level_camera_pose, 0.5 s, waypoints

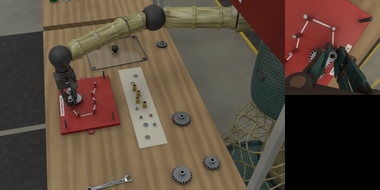R -311 1009 986, 1 100 0, -91 1 -41, 19. Base. Camera 1090, 0 71 71, 100 0 0
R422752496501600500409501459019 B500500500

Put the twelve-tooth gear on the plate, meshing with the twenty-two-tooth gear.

R422755496501600500409501459012
